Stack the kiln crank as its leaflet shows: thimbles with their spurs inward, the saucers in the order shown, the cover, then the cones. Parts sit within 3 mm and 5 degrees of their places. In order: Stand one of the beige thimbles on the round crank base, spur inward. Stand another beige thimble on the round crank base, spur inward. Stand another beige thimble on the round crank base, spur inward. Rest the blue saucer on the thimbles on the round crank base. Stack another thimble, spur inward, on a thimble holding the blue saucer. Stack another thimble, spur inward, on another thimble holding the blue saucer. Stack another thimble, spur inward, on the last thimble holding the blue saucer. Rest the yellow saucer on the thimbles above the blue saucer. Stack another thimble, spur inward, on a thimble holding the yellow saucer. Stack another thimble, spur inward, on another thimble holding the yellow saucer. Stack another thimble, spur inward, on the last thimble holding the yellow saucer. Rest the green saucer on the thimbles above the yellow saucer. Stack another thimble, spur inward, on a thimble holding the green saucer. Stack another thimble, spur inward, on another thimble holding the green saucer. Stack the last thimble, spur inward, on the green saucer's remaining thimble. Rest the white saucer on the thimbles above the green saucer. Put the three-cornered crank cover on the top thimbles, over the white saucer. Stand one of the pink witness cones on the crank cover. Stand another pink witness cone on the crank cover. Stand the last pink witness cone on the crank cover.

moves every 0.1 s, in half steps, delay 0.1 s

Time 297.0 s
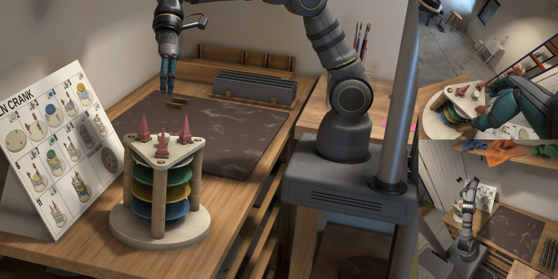C523 R486610582500600493498493400056t512505604i518573606m504573606e560566626

hold
hold
hold
hold
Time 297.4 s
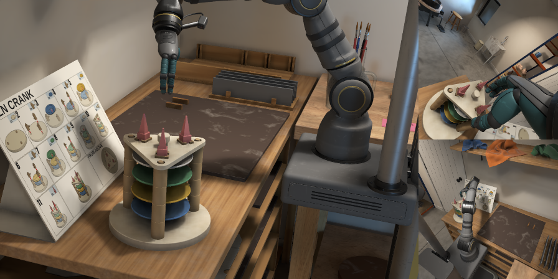C523 R486610582500600493498493400056t512505604i518573605m504573606e560566626

hold
hold
hold
hold
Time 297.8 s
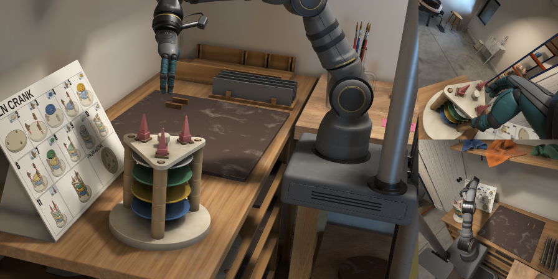C523 R486610582500600493498493400056t512505604i518573605m504573606e560566626

done
